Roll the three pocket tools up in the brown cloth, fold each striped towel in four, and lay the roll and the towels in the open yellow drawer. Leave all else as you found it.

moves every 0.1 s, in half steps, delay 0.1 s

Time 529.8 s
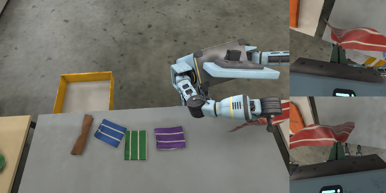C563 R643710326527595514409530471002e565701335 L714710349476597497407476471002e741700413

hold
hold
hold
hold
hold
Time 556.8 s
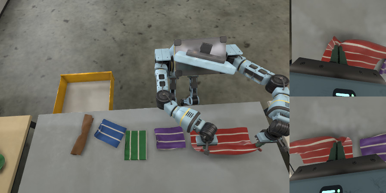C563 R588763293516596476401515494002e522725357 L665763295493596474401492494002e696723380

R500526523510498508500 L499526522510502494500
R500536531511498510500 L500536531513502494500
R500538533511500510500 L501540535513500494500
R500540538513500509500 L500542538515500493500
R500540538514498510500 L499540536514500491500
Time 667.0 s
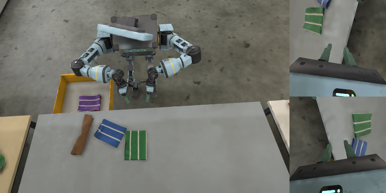C563 R465773372527580446504444418039e374732420 L496773373478580444496557582039e579717431

B561524501
B559524500
B555522501
B549519501
B541516501
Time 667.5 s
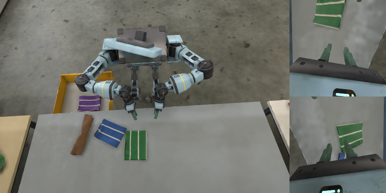C563 R479773342527580447504444417039e388732389 L510774342478580444495556583039e593717401

B532513500
B522509500
B512504500
hold
hold
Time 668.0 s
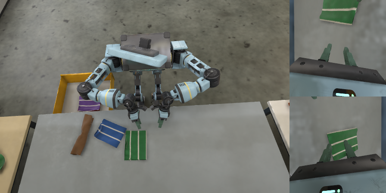C563 R484773331527580447504444417039e393732379 L515774332478580444495556583039e598717391

hold
hold
hold
hold
hold
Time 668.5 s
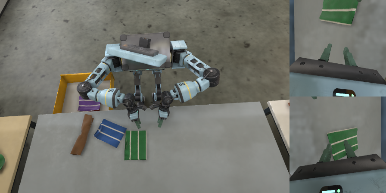C563 R484773332527580447504444418039e392732379 L514773333478580444495556582039e597717391

R495506489510502505509 L521500503
R491512478522504510517 L542500507
R488516470527506509500 L559498508
R486518466525506510508 L567498510
R483520461526506512500 L573498511e558506547
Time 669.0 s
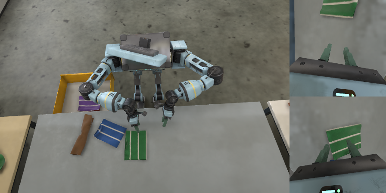C563 R481776326519590461505459409064e398732376 L526773334478580444495557582039e607719397

R482520457526506512508 L578498512e556504552
R482520457525506510500 L581498513
R482520457525506510508 L580498511
R483518458526506512500 L576498512
R484516463526506512508 L570498510
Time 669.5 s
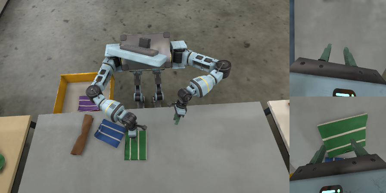C563 R477782314507598484503484401080e412733372 L547772337478580444495557582039e622723412

R485514469525506510500 L560498509
R487510475522506510500 L549500507
R491506486514504508500 L528500504
R497502495
hold
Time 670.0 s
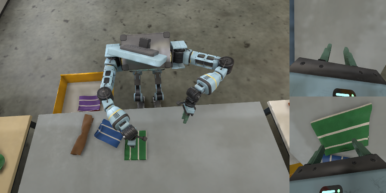C563 R475784309500600501500501400088e427735369 L558772339478580444496557582039e628726420

hold
L500500500
hold
R500508496
R500524486500498500500
R502540480
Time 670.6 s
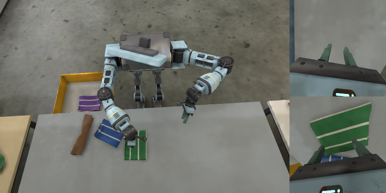C563 R475786307500600500500500400088e428736369 L557772339478580444496557582039e628726420

R502544480500498500500
R500540486
R500532493498498501500
R501526497
R500520500e497502502
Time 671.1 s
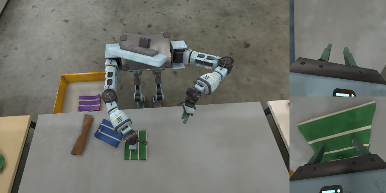C563 R475796304500600500502500400088e433742369 L557772339478580444496557582039e628726420

R500516500
R499512498
R504510500
R511504503500502500500
R522502505500504500500
